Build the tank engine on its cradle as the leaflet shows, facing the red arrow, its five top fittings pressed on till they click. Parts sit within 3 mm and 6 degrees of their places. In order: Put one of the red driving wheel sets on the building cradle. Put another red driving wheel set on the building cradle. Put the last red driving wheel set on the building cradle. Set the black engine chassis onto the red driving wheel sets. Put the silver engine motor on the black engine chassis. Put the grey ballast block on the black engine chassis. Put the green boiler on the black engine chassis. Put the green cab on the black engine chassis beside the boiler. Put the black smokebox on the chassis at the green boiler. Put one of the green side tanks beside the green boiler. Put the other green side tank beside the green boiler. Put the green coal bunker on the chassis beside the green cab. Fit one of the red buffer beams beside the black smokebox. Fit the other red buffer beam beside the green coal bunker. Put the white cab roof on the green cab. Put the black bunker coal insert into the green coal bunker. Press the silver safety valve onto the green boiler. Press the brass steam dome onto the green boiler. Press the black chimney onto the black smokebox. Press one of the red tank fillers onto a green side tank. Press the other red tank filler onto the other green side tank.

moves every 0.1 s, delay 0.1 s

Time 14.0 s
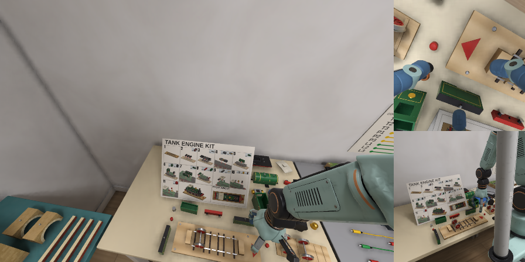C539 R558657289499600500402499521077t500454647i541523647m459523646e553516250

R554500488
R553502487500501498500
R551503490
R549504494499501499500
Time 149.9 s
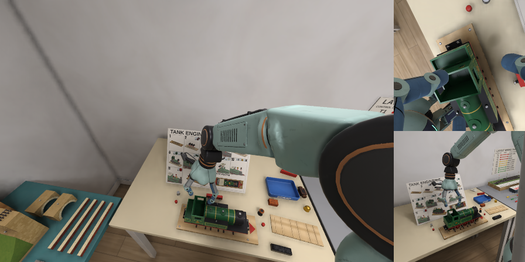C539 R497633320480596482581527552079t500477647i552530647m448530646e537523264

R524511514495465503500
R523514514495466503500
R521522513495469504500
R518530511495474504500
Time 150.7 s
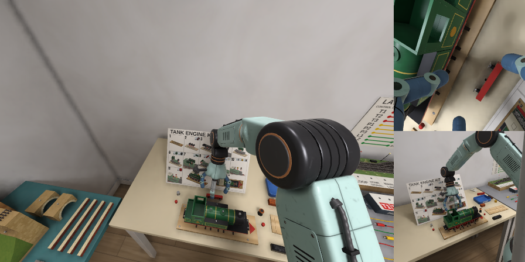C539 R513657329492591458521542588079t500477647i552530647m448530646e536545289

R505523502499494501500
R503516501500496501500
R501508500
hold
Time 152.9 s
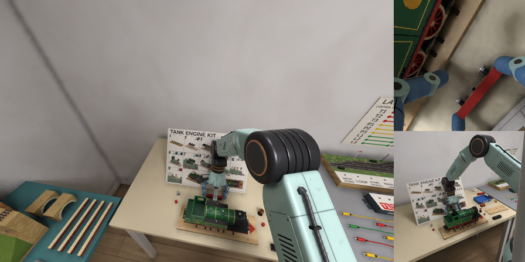C539 R515671330493590457514544589069t500477647i546525647m454524647e535554295

hold
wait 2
R501492499500499500500
R503481498501497500500
R505469495502493500500
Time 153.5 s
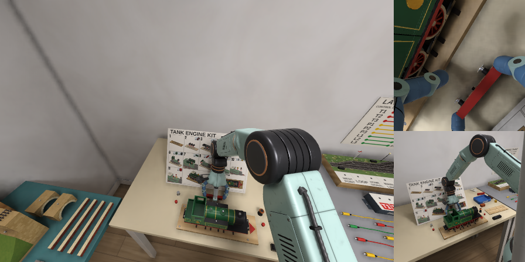C539 R515669329494590457513544589068t500477647i546524647m454524647e535551293

R508461492503490501500
R513457489504485501500
R517456486504479501500
R522459481505472501500
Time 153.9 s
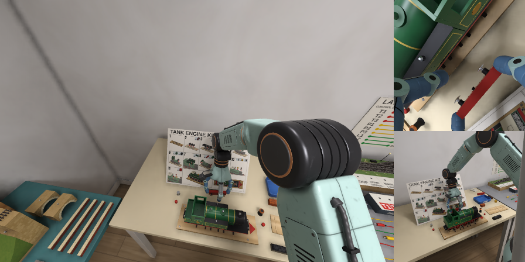C539 R519654326499592461499539592068t500477647i546524647m454524647e537540285

R527465478505467500500
R528470476504465499500
R528475476503464498500
R529483476501463497500
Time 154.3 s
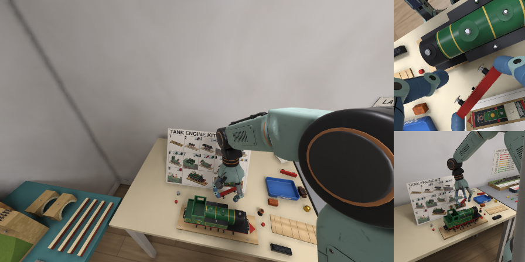C539 R532637317516595473450531581068t500477647i546524647m454524647e541523264

R529493476499464496500
R527503478498466495500
R525512479497468494500
R520525483497474494500
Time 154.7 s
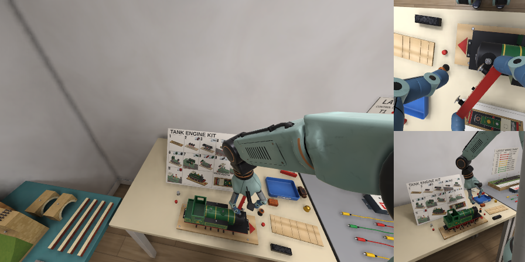C539 R544634308530594484420534550068t500477647i546524647m454524647e544518254

R516536487497481495500
R511537491498487497500
R508532494499490498500
R505523495499493498500
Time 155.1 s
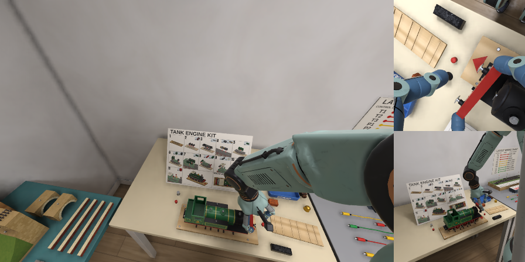C539 R552649302541591492411541520068t500477647i546524647m454524647e542521260

R503516497499496499500
R501509499
hold
hold
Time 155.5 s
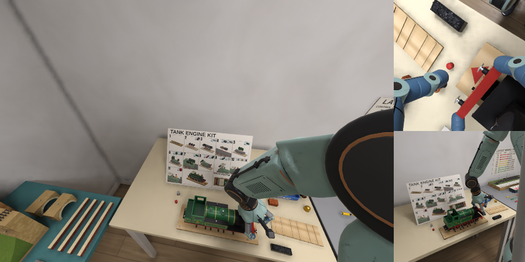C539 R553655301542590493411543514068t500477647i546524647m454524647e541523264

R500499500
hold
hold
R499501500
R498502501
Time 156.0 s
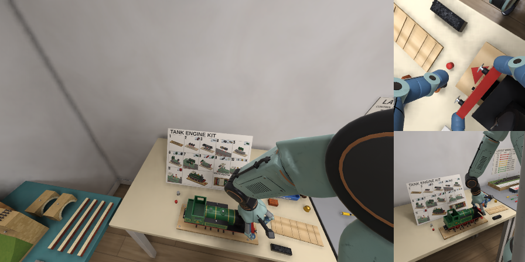C539 R553655301542590493411543514068t500477647i546524647m454524647e541523264

R496503502
R496504501
R497504500
R498505500
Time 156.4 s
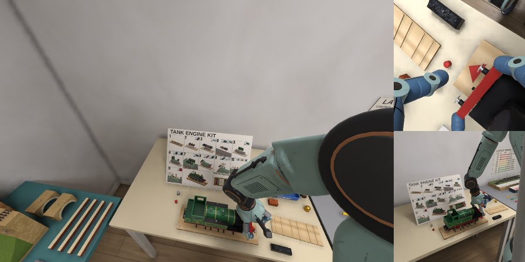C539 R552657301542590493411543514068t500477647i546524647m454524647e540524265

R499505501
R500505501
R500505500
R500504499
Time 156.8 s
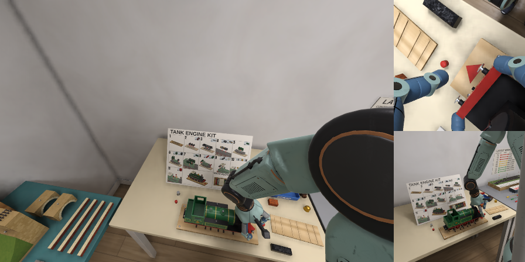C539 R551659301542590493411543514068t500477647i546524647m455524647e540525267

hold
R500501500
hold
hold
Rt500494500i507504500m493504500
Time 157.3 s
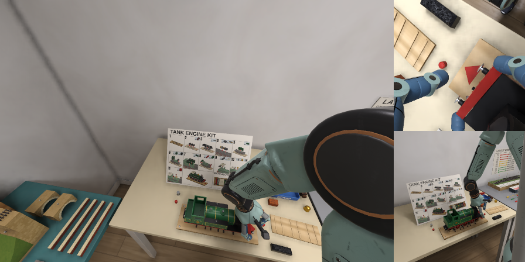C539 R551660301542590493411543514068t500477647i546524647m455524647e539525268

Rt500489502i509505500m491505500
Rt500488502
Rt500488502i505504499m495504499
Rt500489501i500502500m500502500
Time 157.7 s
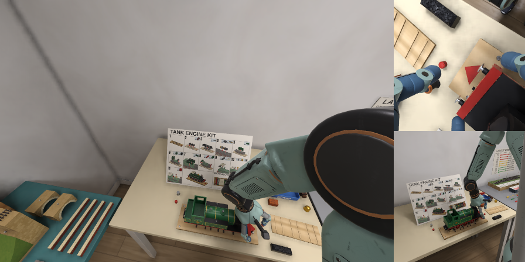C539 R551660301542590493411543514088t500466648i554529647m447529647e539525268

Rt500490500i498501500
Rt500491499i497500500m502500500
Rt500491499
Rt500491499
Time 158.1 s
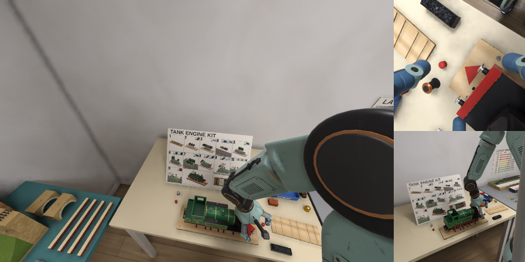C539 R551660301542590493411543514097t500452648i553530647m448530647e539525268

Rt500491499
Rt500491499
Rt500494499
R500499500t500496499
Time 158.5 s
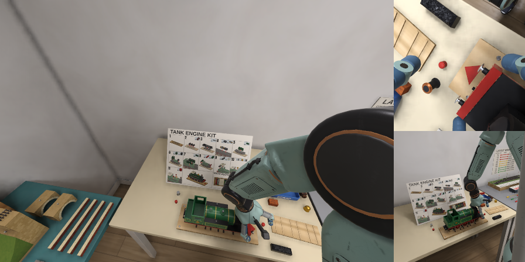C539 R551660301542590493411543514103t500441647i552530647m448530647e539525268

R501492501501502500500
R503482502502505500500
R507471503505510500500
R510464505508516500500
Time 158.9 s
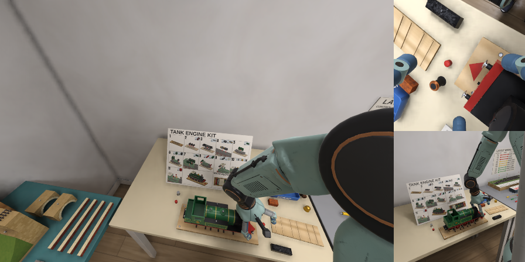C539 R553652302542591494412542523104t500440647i552530647m448530647e542521261

R514465508511522500500
R517473510513527500500
R519485511514531501500
R520497512515534501500
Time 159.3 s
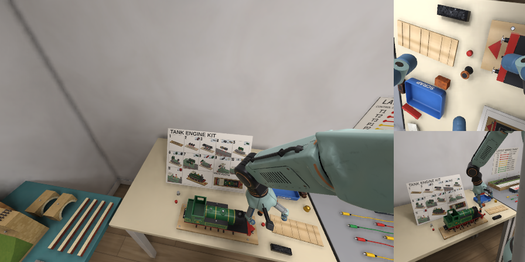C539 R559641306539592495426534557104t500439646i552530647m448530647e545517253

R521504512515534501500
R521506512515534501500
R521506512515534501500
R521506512515535501500
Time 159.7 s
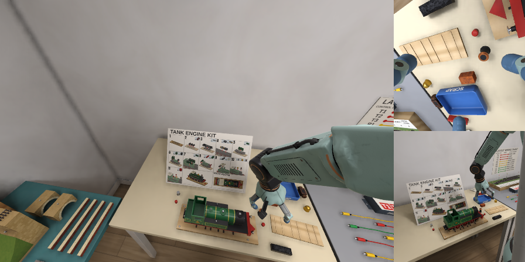C539 R568643311535594497466516593104t500439646i552530647m448530647e549518255

R521506512514535502500
R521506513514535502500
R521506512513535502500
R521506512513535502500
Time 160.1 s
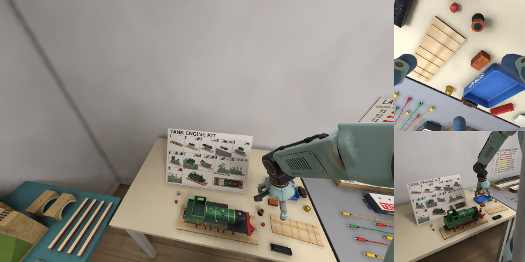C539 R578646317530595499526493596104t500439646i552530647m448530647e553521260

R521506512513535502500
R521506512512535503500
R521506512512535503500
R521506512512535503500
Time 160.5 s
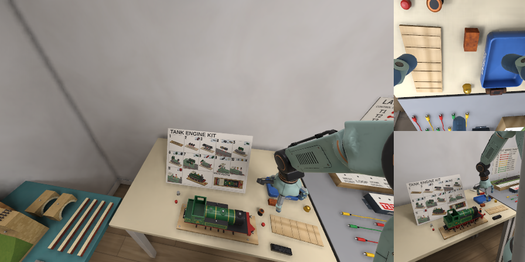C539 R587649323526597501572480566104t500439646i552530647m448530647e557524264

R520505512511535504500
R521506512511535504500
R521506512510536504500
R521506512510536504500
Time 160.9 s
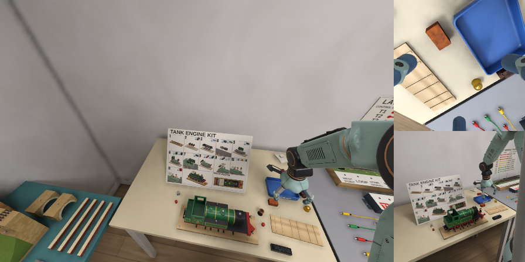C539 R596651328521598504596478515104t500439646i552530647m448530647e563527269

R521506512510536504500
R521506512509536504500
R521506512508536505500
R521506513508536505500
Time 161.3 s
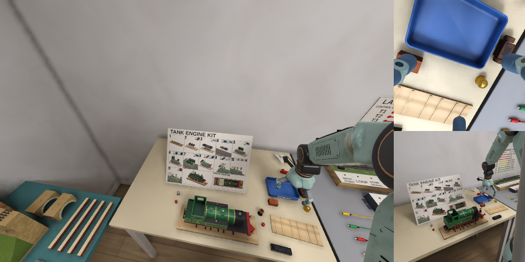C539 R606654334517598506590487458104t500439646i552530647m448530647e568532273

R521506512508536505500
R521506511508536505500
R520506512507536505500
R520506512507536506500
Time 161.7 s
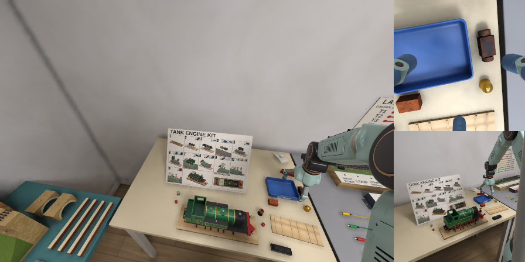C539 R614657339514599508560498420104t500439646i552530647m448530647e573535276

R521506512507536506500
R521506512506536506500
R520506512505535506500
R519506511505532506500
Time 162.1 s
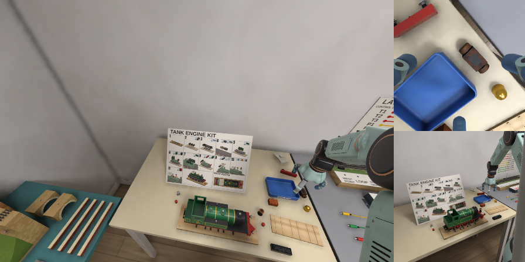C539 R622659344509599510508510401104t500439646i552530647m448530647e579542279

R516505509504528505500
R513504507503523504500
R509502505502516503500
R506502504501510502500
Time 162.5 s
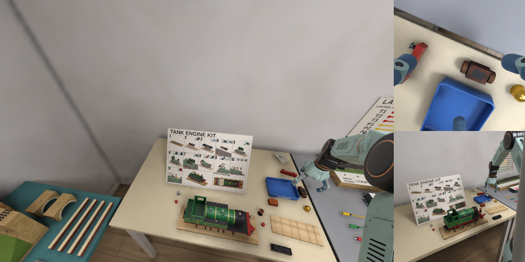C539 R629662348506599512466513407104t500439646i552530647m448530647e585548282

R503501502501506501500
hold
hold
hold
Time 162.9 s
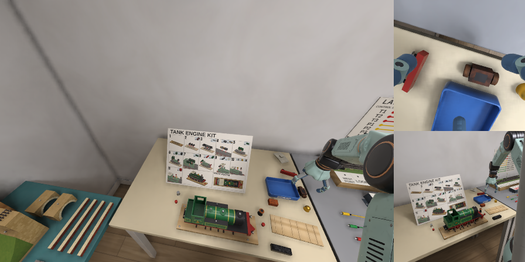C539 R630662349506599513461514409104t500439646i552530647m448530647e586549282

B501500500
B509502500
B524506499
R500501503 B538511499
B546513499
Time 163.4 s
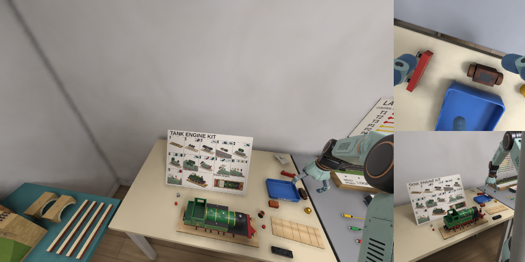C539 R630661349506599513461514409104t500439646i552530647m448530647e585549286

B547513499
B541511499
B528507500
B511503500
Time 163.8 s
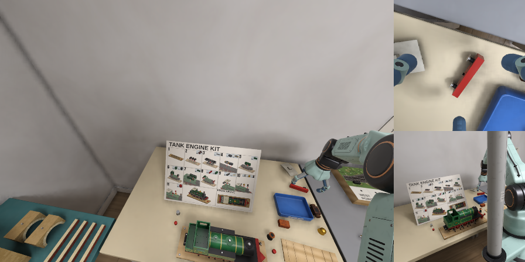C539 R630662348506599512461514409104t500439646i552530647m448530647e586549282

hold
hold
hold
hold
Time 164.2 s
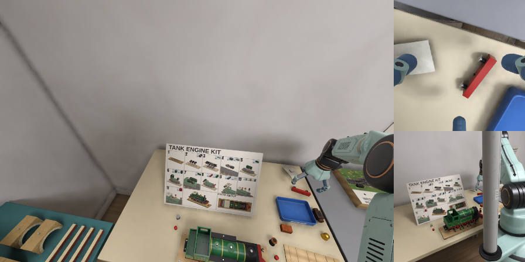C539 R630661349506599513461514409104t500439646i552530647m448530647e586549283

hold
hold
R500505499
R500510500
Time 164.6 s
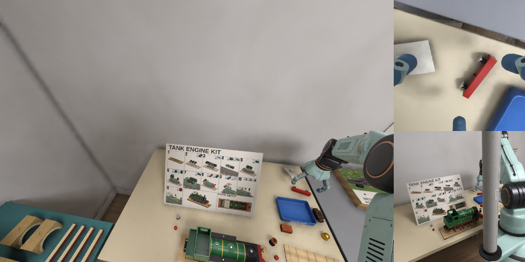C539 R630662349506599513461514409104t500439646i552530647m448530647e586549282

R499511500
R499509500
R500505500
hold
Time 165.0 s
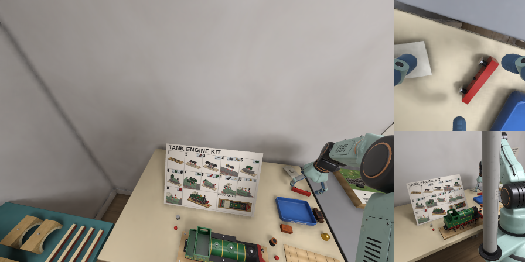C539 R630666349506599513461514409104t500439646i552530647m448530647e586551284

R500500500
hold
R500501500
R501505500
R501509500
R501512500
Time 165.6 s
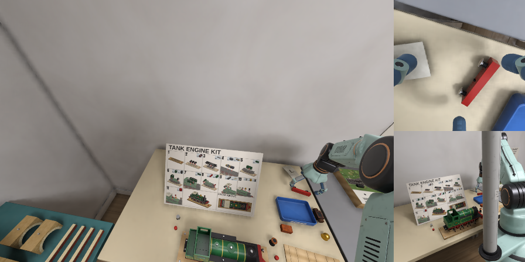C539 R630667349506599513461514409104t500439646i552530647m448530647e587551284

R500512500
R500509500
R500507500
hold
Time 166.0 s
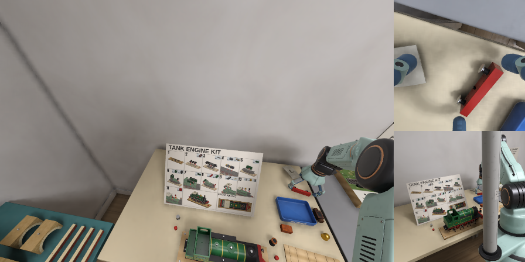C539 R630672349506599513461514409104t500439646i552530647m448530647e588554285

hold
hold
Ri492496500m508496500
Ri491495500m509495500
R500500500500500501500i491495500m509495500
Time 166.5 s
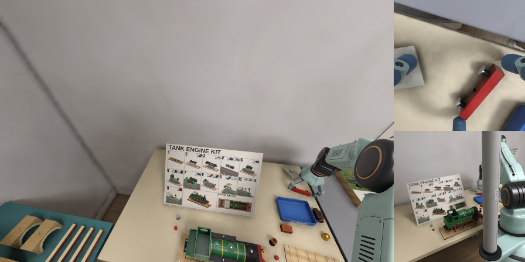C539 R630673349506599513461514409099t500440646i549528647m452528647e588555286

Ri492495500m508495500
Ri491496500m509496500
hold
Ri492499499m508499499
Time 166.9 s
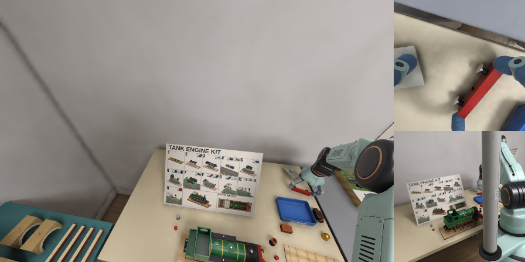C539 R630673349505599513461514409094t500439646i546524647m454524647e588555286

hold
hold
R496493496500498500500i492499500m508499500
R490486492500496500500
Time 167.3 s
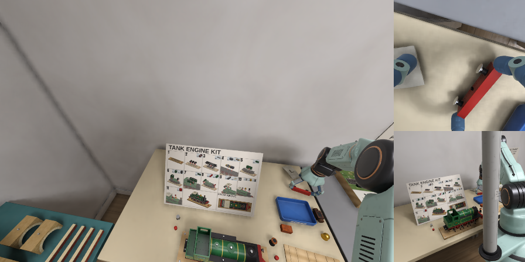C539 R630673348505599513461514409094t500439646i546524646m454524646e588553285

R481479486499493499500
R473474481499490499500
R466473476498487500500
R462475473498485501500
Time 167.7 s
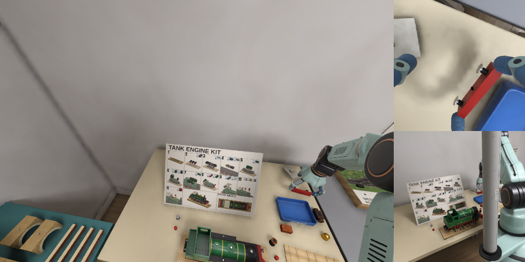C539 R621663342505599513473514405094t500439646i546524647m454524647e580540278

R459477472498485501500
R456479473498484500500
R455480473498484500500
R455480473498484501500
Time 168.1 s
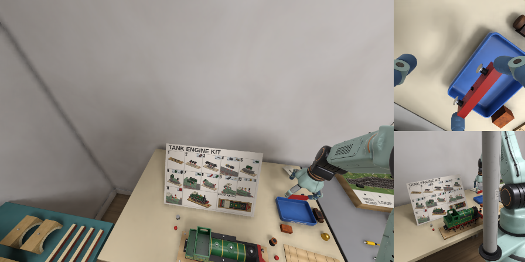C539 R602653329502599512497512401094t500439646i546524647m454524647e568527266

R455480474498484501500
R454480475498483501500
R453480476498483501500
R453481477498483501500
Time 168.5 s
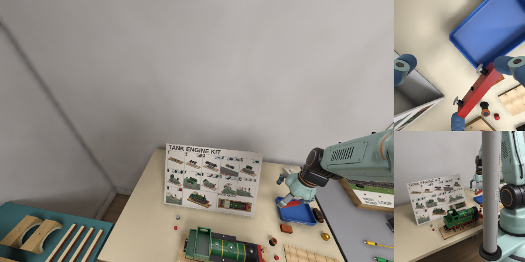C539 R585645319500599510518510402094t500439646i546524647m454524647e560520257

R452484478498483501500
R450488478498483501500
R449491479499483501500
R449493480499483501500
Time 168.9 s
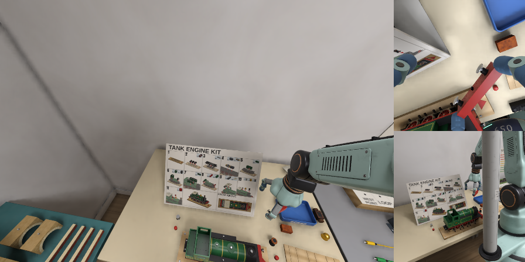C539 R561637308497600508545508411094t500439646i546524647m454524647e551513240

R448494480499482502500
R447494481499482502500
R447494483499483502500
R447494484500482502500
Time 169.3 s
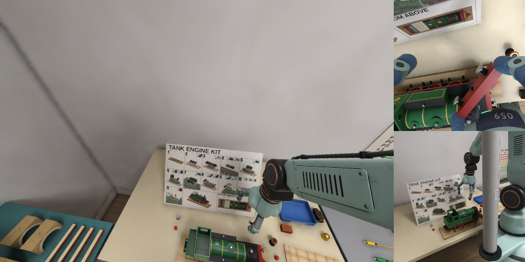C539 R541635300495600507565508424094t500439646i546524647m454524647e549511233

R446493485500482502500
R446493486499483502500
R446495488499483503500
R445496489500482503500
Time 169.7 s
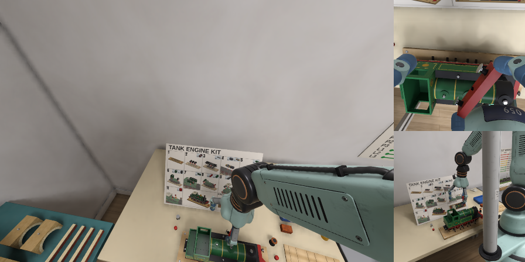C539 R515632292492600505584509446094t500439646i546524647m454524647e549511231

R444497490500482502500
R445500490500483502500
R450509492500485503500
R457520494500487503500
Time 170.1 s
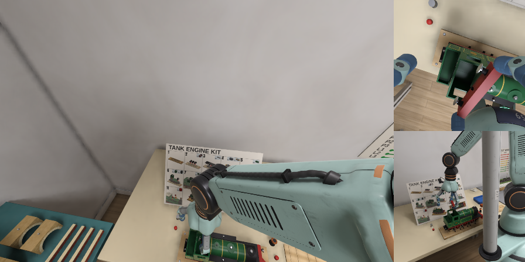C539 R494631288490599503594510467094t500439646i546524647m454524647e545512236

R467532496500490502500
R476540498501493502500
R484539499501496501500
R491534499500498501500
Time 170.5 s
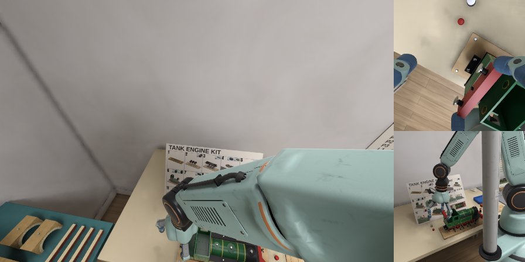C539 R479646285488599502598512483094t500439646i546524647m454524647e530518250

R495526500
R498518500500499501500
R499509500
hold
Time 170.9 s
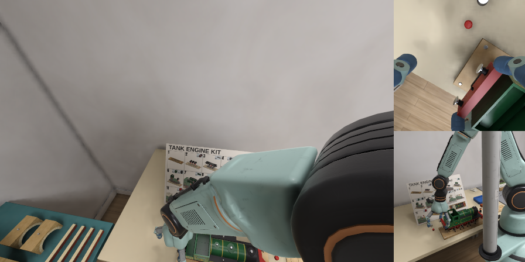C539 R477656285487599501598513485094t500439646i546524647m454524647e525521255

hold
hold
R501501500
R503503500500500499500
R503504499
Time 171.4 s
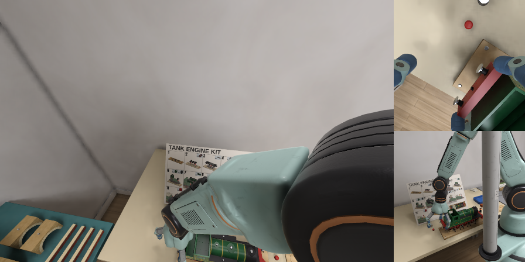C539 R477657285487599502598513485094t500439646i546524647m454524647e524521256

R503504499500500499500
R503504500500500499500
R502504500500500499500
R501505500
